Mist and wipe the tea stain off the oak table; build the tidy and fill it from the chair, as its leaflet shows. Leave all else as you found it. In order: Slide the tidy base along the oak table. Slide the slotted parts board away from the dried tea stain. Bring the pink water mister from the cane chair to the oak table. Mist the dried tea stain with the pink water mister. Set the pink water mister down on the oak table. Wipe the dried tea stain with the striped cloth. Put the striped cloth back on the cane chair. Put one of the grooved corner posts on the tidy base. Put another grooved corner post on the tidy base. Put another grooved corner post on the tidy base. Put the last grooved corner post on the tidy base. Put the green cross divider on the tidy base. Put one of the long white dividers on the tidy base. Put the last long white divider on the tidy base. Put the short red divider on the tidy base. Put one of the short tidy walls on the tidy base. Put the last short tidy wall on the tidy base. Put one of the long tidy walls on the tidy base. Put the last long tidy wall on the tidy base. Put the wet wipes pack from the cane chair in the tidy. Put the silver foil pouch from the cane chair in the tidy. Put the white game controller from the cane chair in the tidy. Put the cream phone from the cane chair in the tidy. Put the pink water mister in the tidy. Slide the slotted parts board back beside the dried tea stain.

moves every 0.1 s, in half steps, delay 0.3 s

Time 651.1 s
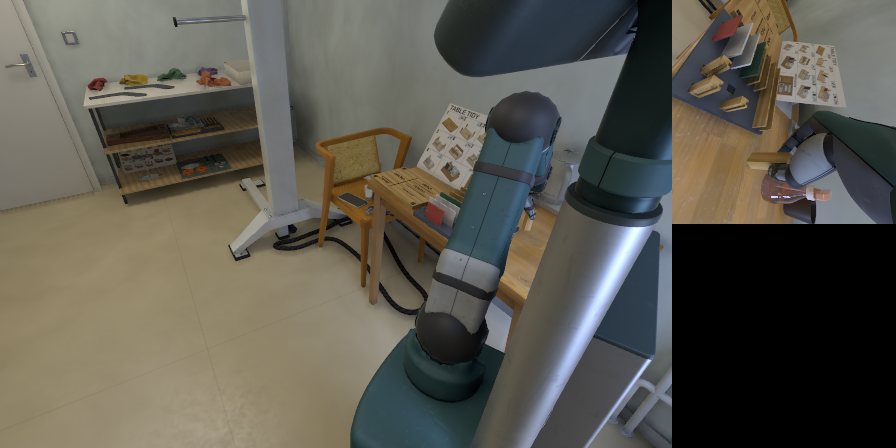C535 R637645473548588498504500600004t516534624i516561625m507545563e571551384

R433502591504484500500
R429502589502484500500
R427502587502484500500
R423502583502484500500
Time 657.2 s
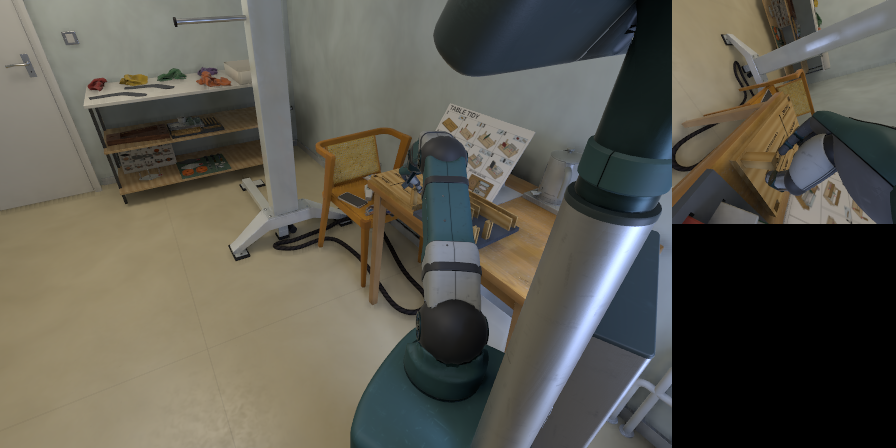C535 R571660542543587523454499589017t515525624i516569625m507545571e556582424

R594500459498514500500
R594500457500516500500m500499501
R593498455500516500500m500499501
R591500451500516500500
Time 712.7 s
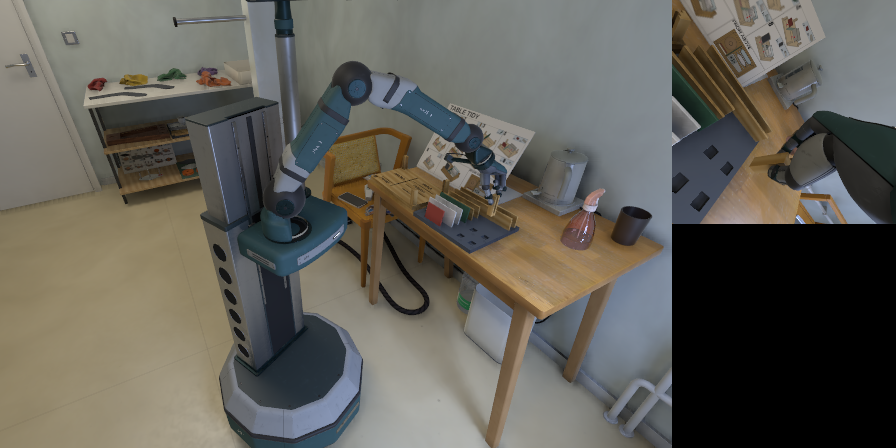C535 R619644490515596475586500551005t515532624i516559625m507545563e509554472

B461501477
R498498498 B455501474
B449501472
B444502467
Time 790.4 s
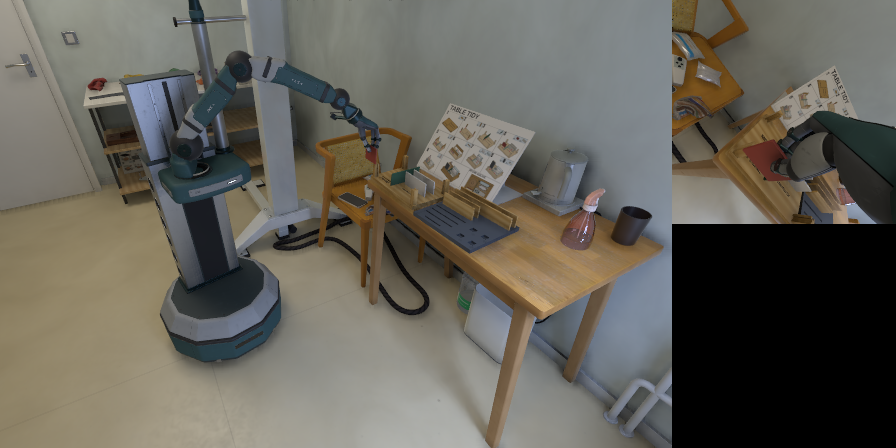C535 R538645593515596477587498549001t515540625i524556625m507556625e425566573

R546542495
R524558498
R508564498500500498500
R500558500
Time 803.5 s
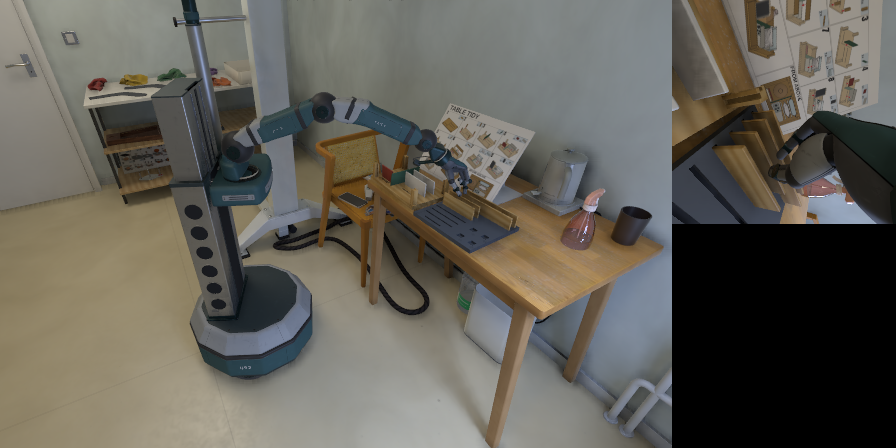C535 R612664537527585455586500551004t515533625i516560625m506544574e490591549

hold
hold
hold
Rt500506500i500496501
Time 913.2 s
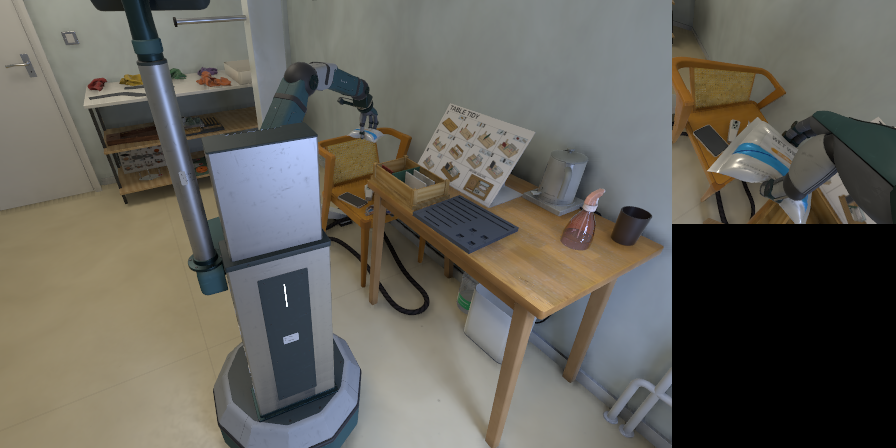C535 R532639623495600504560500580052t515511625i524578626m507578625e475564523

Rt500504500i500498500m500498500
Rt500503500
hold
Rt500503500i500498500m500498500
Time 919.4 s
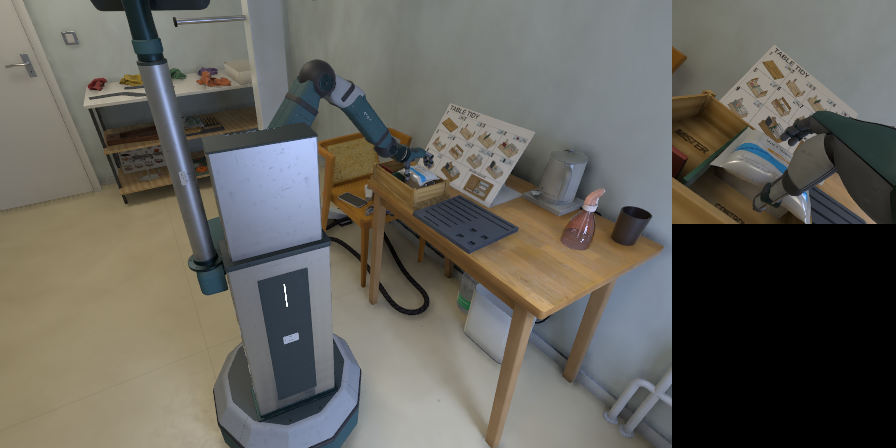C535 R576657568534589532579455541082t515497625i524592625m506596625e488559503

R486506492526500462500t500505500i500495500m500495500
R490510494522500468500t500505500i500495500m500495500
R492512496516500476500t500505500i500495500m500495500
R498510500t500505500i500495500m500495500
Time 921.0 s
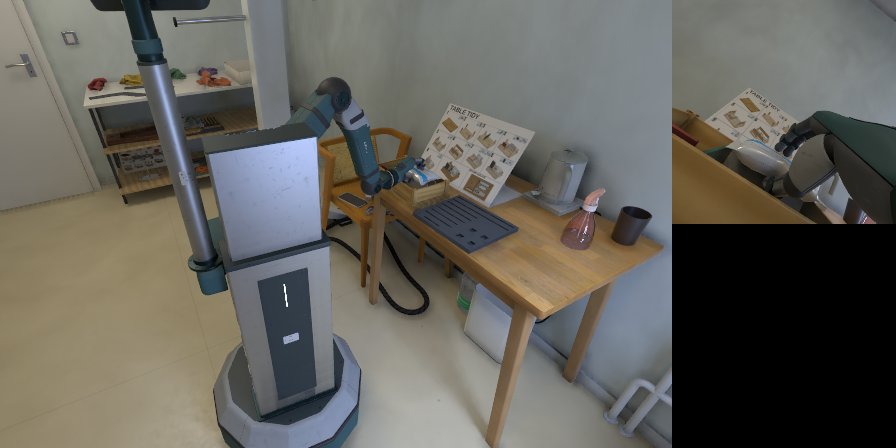C535 R576659567563558551555420524038t516517625i524568625m507572625e499571510

Rt500506500i500494500m500495500
R500502500t499506500i500494500m500495500
Rt499507500i500493500m500494500
R502502502t500507499i500492499m500494499
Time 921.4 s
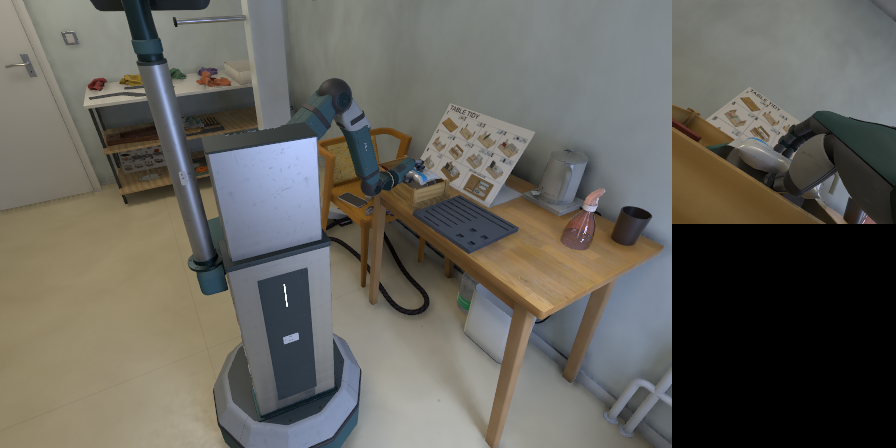C535 R576660567563558551555420524029t516521625i524564626m507566626e500572511

Rt500508499i499491499m500493499
R504502502t500505499i499496498m500493499
Rt500502500i499497499
hold
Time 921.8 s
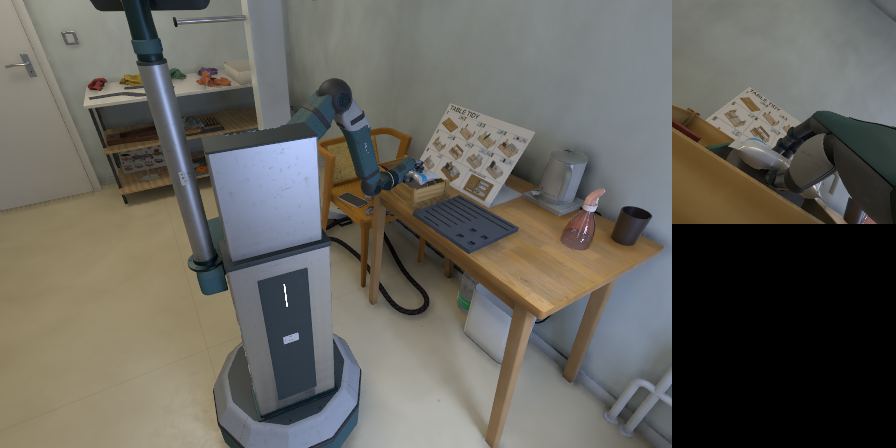C535 R576660567563558552555420524022t515525625i525560627m507563626e500572511

Rt500507499i499493499m499497499
Rt501511498i499491498m499496498
Rm499495498
Rt500510498
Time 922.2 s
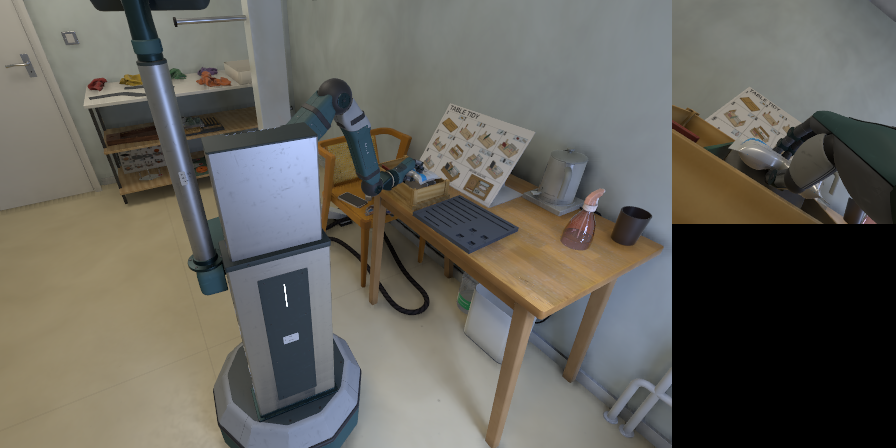C535 R576660568563558551555420524020t515525625i524559627m507560626e500572511

R506498504494500508500i498493498
R512490508486500520500i498493498
R518484512478500530500m500496499
R518480512476500534500i499492498
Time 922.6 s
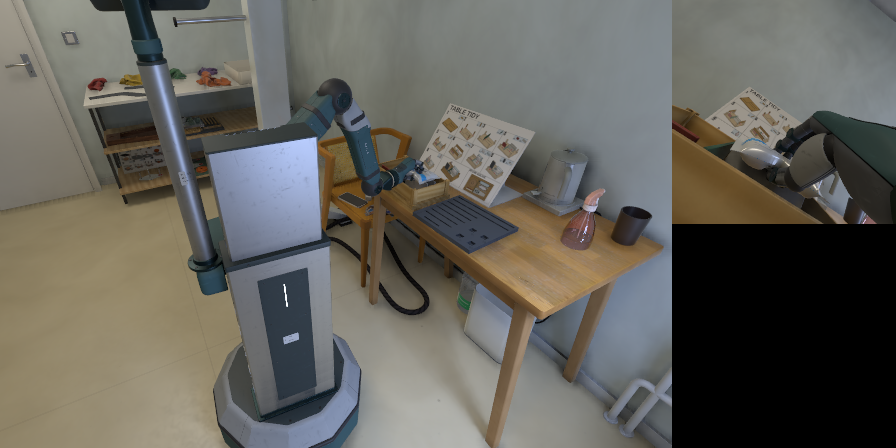C535 R577660568562560551556421525014t515529625i525557627m506558625e499571510

R518480512476500534500
R520482512478500534500t501510498m500497499
R520486512478500534500
R520488510476500534500t501510498
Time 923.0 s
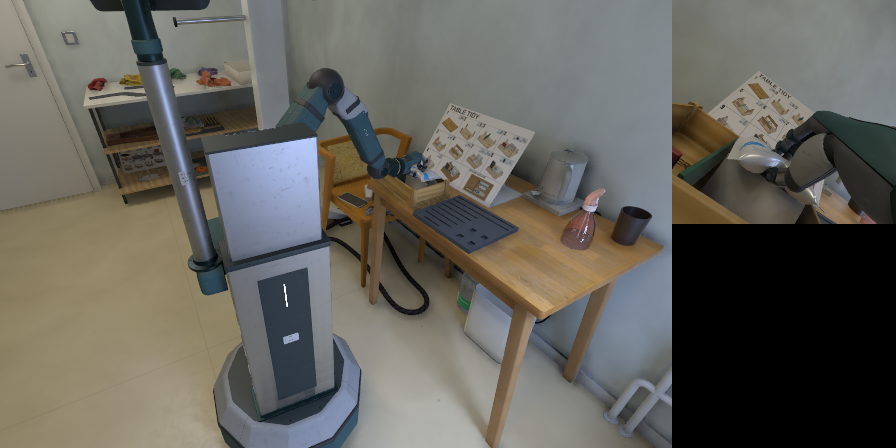C535 R580657570546579540572440536013t515527625i525555627m506556625e493563506

R520490510476500534500t501510498
R522492512478500534500i498493498
R522494512478500534500
R522498512476500534500t501510498m499496499
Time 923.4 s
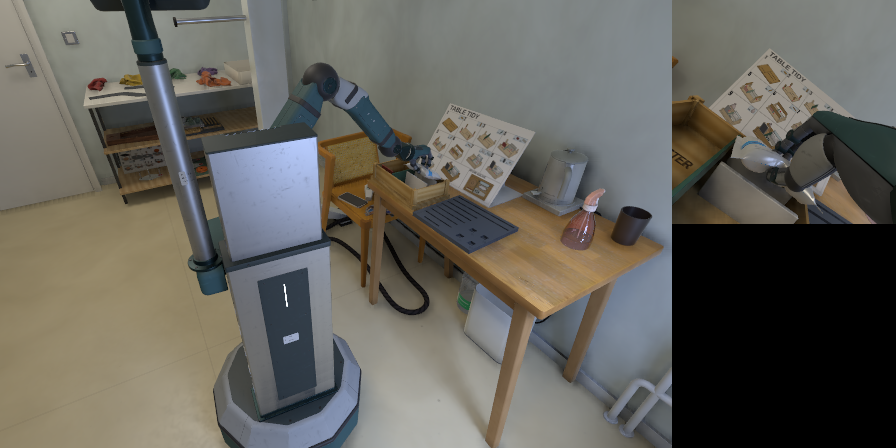C535 R583655571528592527582462543012t515528625i525555627m507556625e491561504

R522500512476500534500
R522504512478500534500
R520508512484502526500t501510498
R516514508492500514500
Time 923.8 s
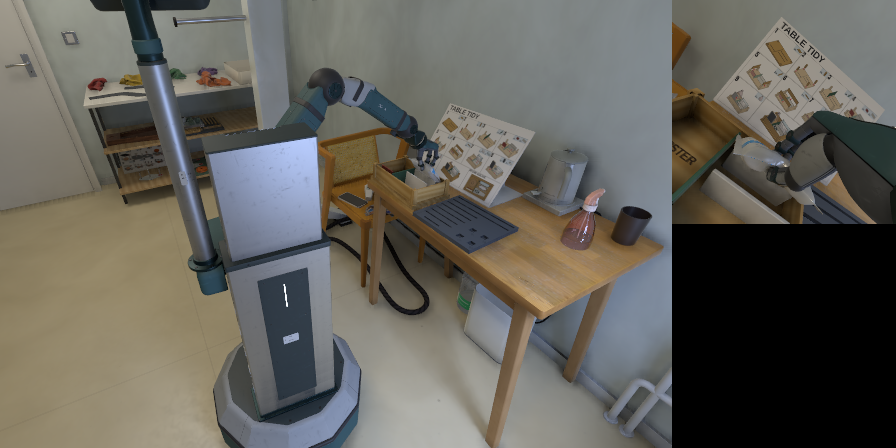C535 R587655573501600510588494546011t515529625i525555627m506556625e496567508

R512520506
R508524504502500498500i498492497m500496498
R506518502502500496500
R502510500
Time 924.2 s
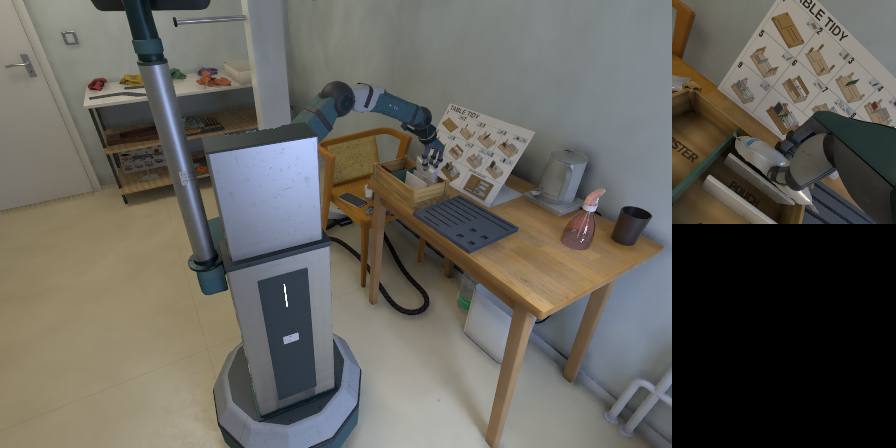C535 R590658575489599502588509546010t514530625i525554627m506556626e502575512

hold
hold
Rm500496499
Rm500497499
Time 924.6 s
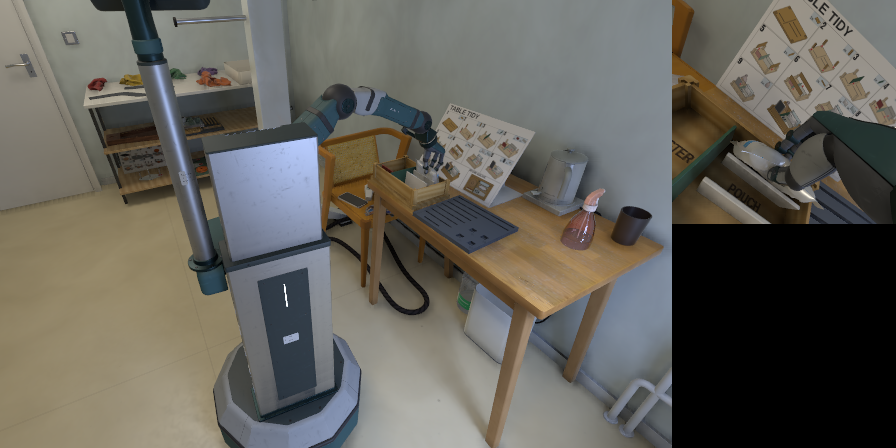C535 R591660575490600503588507546010t514530625i525554626m506555625e503576512

Rt501502499i499502500m500505500
Rt501489500i500515501m500520501
Rt501480499i501529499m500527500
Rt500480500i499524499m500520500
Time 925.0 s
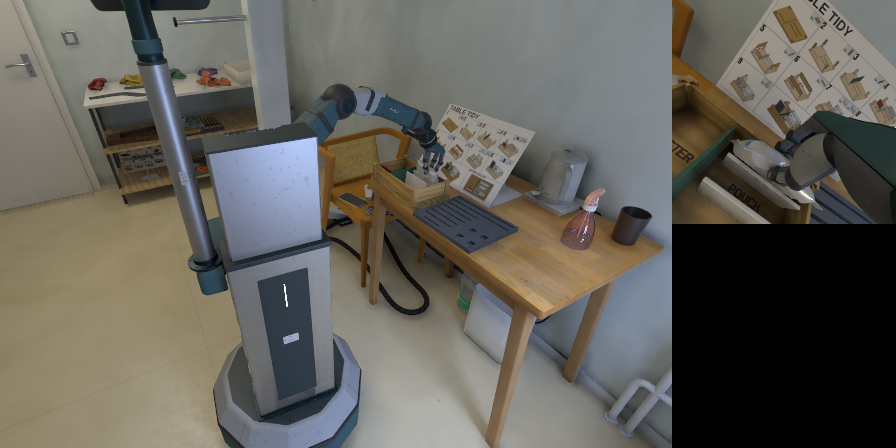C535 R591660575490600503588507546011t514529625i525555627m506556625e503576512

Rt500487499i498518498m500513499
Rt500495500
hold
Ri500501500
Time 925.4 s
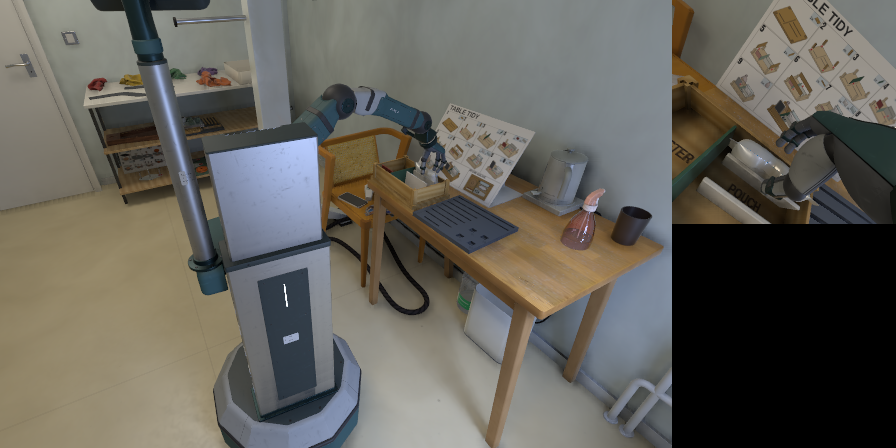C535 R591660575490600503588507546055t515511625i525581626m506581626e502576512

hold
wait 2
R500478500
R500454500
R500442500
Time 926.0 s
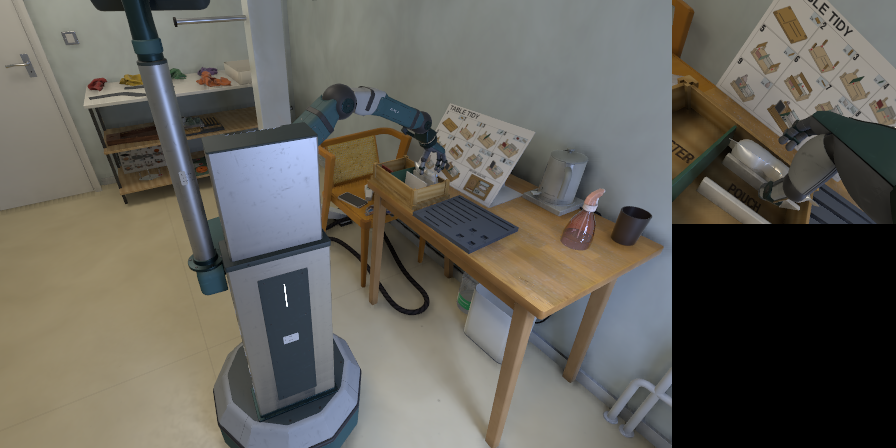C535 R591660575490600503588507546062t515508625i524586625m506585625e502576512

R500442500
R500444500
R500448500
R500466500
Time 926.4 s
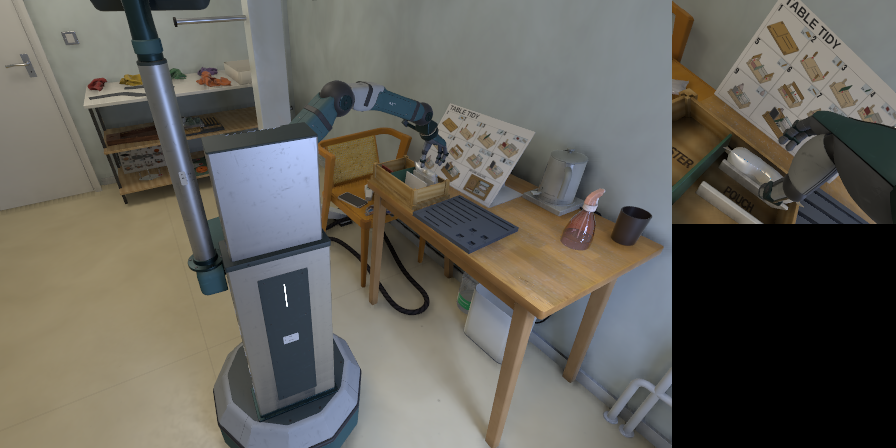C535 R591651575491600503588507546062t515508625i524586625m506585625e501574511

hold
hold
hold
R472500532496480492500t500494500i500506500m500507500
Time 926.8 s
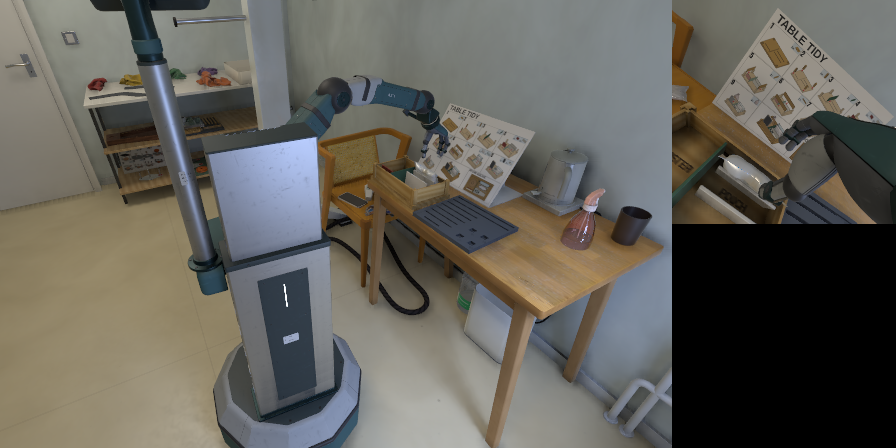C535 R591643575491600503588507546062t515508625i524586625m506585625e499571510

R447500565490458482500t500482499i500517500m500519500
R431498579488448478500t500481498i500517499m500520500
R433498577488450478500i500510499
R431500577488450476500i500504499
R427500577488450474500
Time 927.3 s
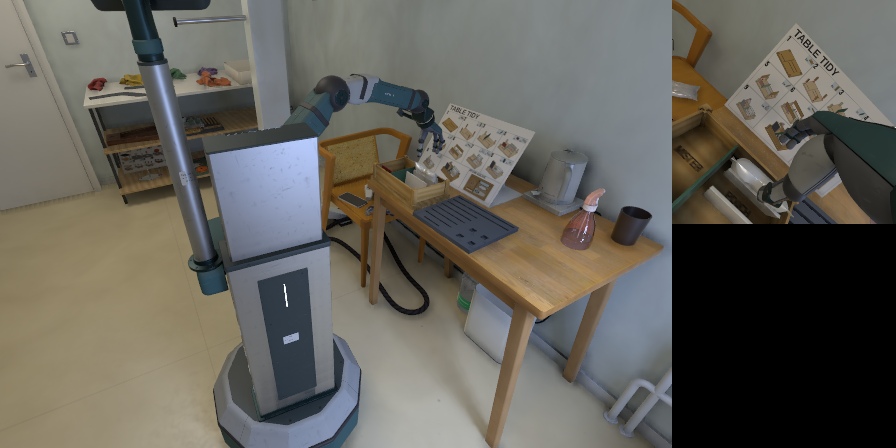C535 R584643584499600497579503562086t515497625i524598626m506597626e495569513

R423500575490450474500t500499500
R421502571490452474500
R419502569490452474500
R417502567490452472500
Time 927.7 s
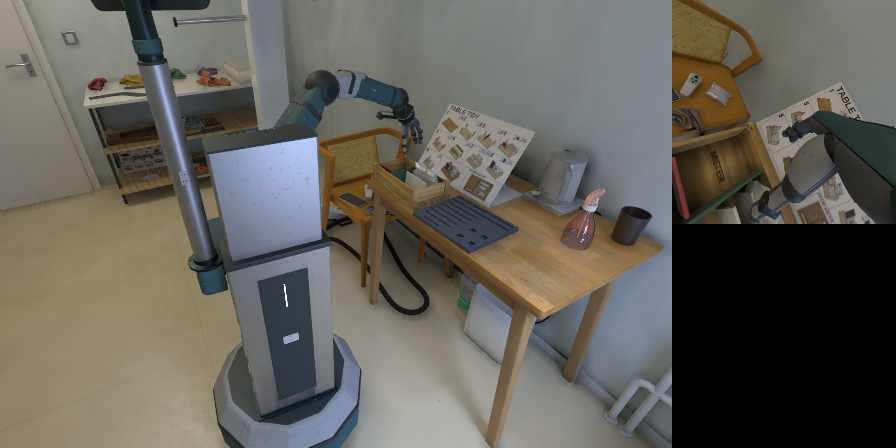C535 R572643597516598491555498584096t515488623i524604625m506606625e490567516

R417502565492452472500
R423502561492456474500
R448500539496472482500
R478500516
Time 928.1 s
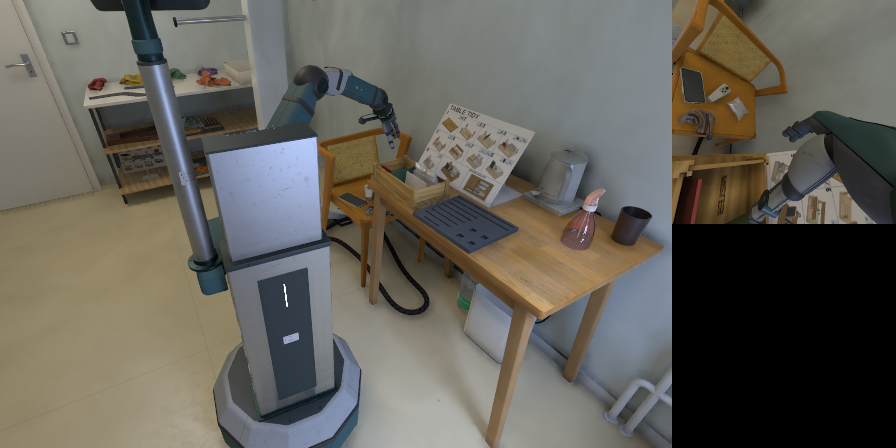C535 R557643611538592494522498598096t515488623i524604625m506606625e482565520

hold
hold
hold
hold
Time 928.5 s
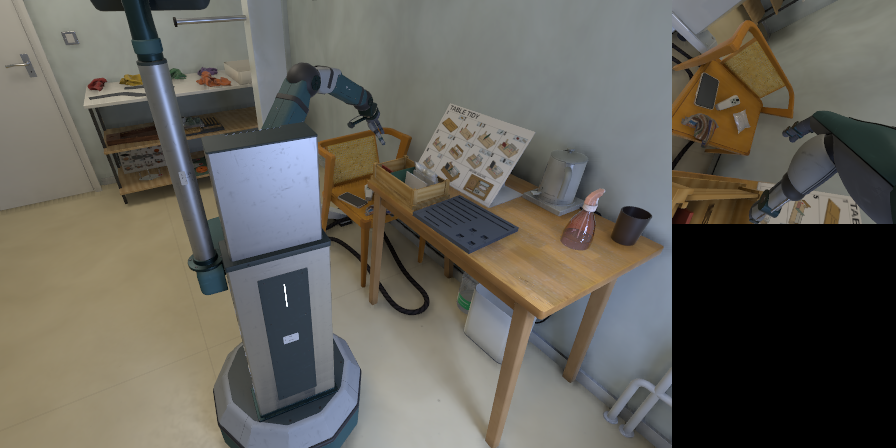C535 R547643619551586500501500600096t515488623i524604625m506606625e477564522

hold
B503500498
B510500493
B520500487
B529500481
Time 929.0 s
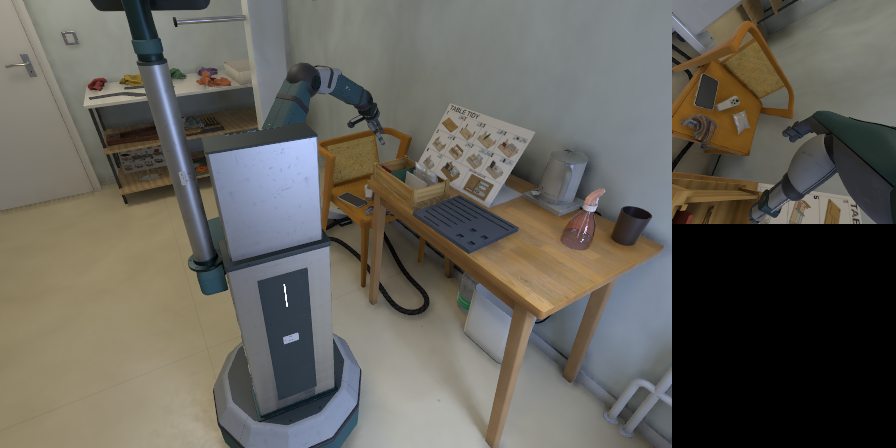C535 R547643620550586500501500600096t515488623i524604625m506606625e477564522

B537499475
R502502500 B544499469
B551498465
B558498462
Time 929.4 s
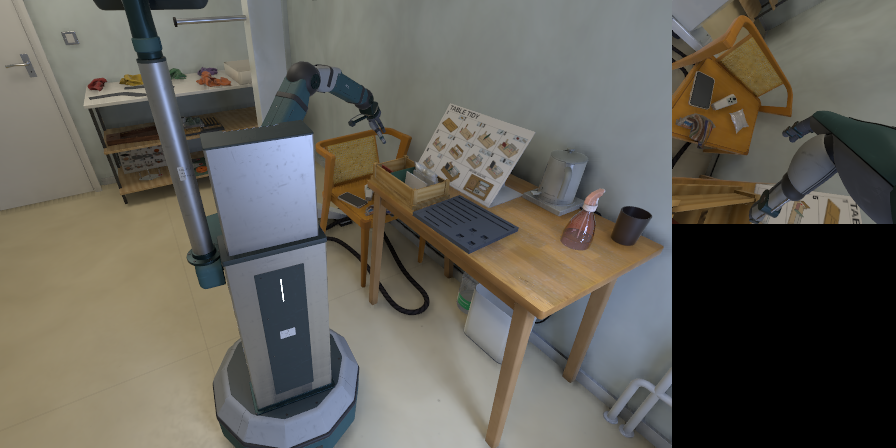C535 R549643623550587498504499600096t515488623i524604625m506606625e477564528

B563498458
R500500500 B567497456
B570497452
B572497453
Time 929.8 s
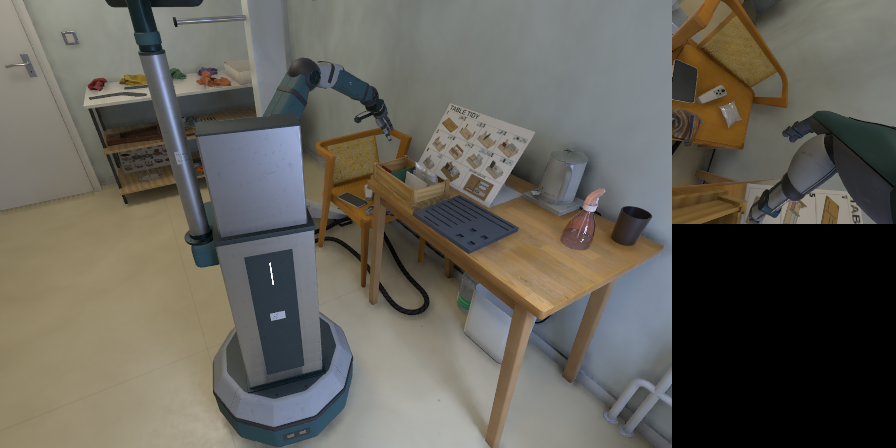C535 R558643632550586493514500599096t515488623i524604625m506606625e476564545

B573497452
B573497451
R502500498 B572497453
B569497455
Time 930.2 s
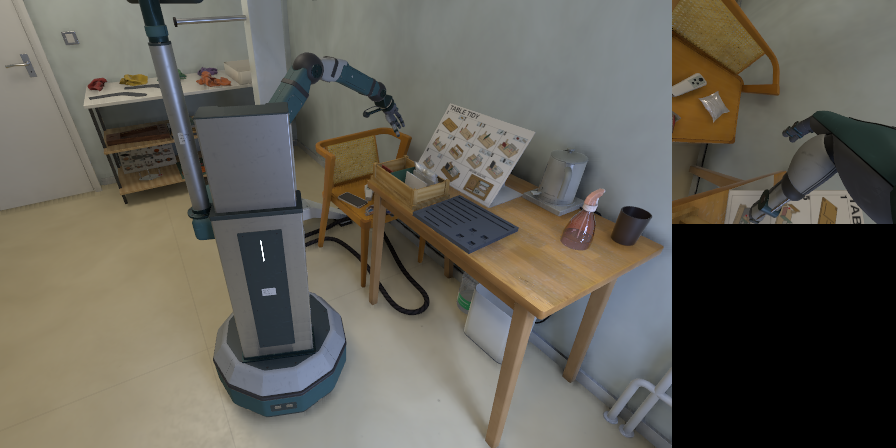C535 R571643643548586487527500596096t515488623i524604625m506606625e478564568

B565497457
B559497460
R500500500 B554498465
B548498470
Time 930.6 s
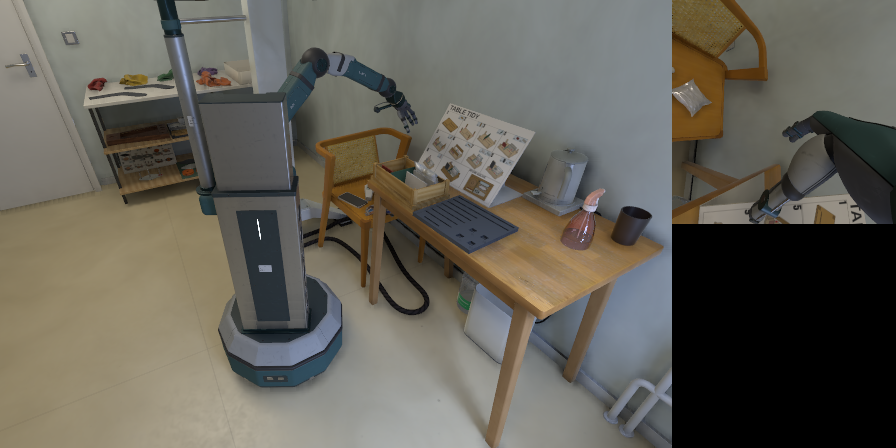C535 R585643653546586480540500591096t515488623i524604625m506606625e483564591

B540499475
B532499479
B523499485
R498498500 B514499490
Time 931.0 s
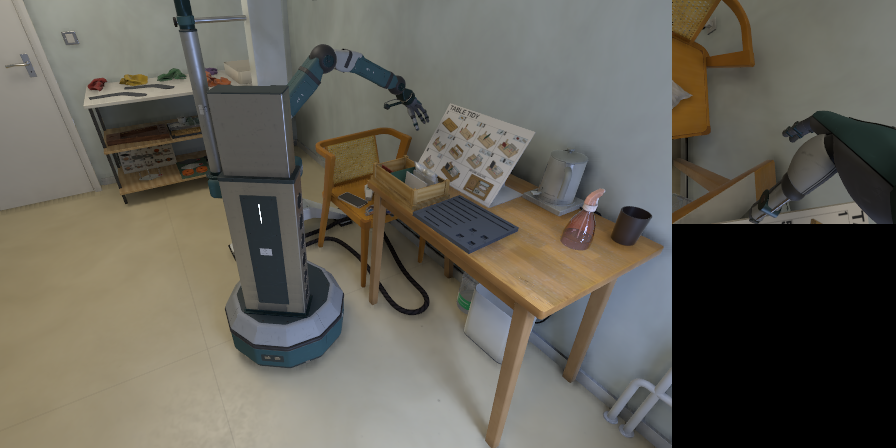C535 R599643660543586475551500586096t515488623i524604625m506606625e491564612

hold
hold
hold
hold
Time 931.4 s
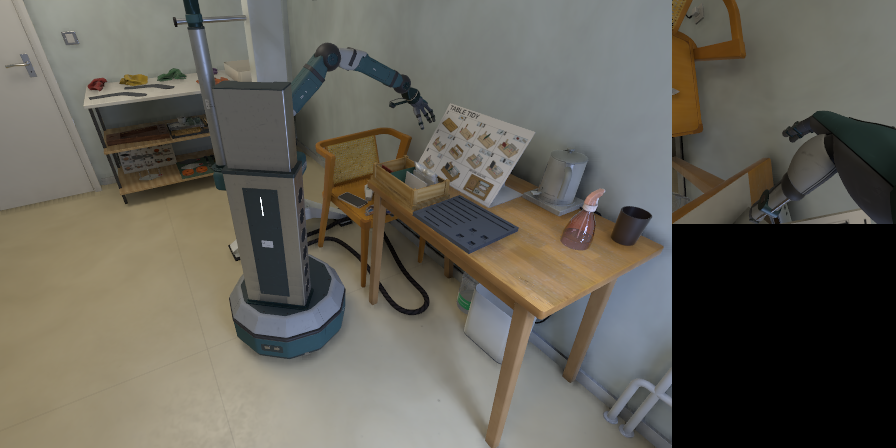C535 R603643662542586473554500584096t515488623i524604625m506606625e493564617

hold
B500500500
hold
R492522510500498500500
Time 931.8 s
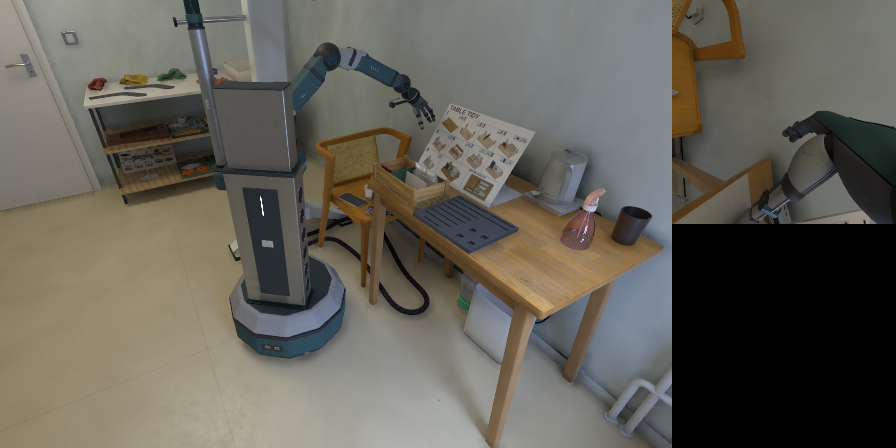C535 R603643662542586473554500584096t515488623i524604625m506606625e493564617

R480560528500494500500
R470590542500492500500
R469600546500490500500
R467600544500490500500
R467600546500490500500
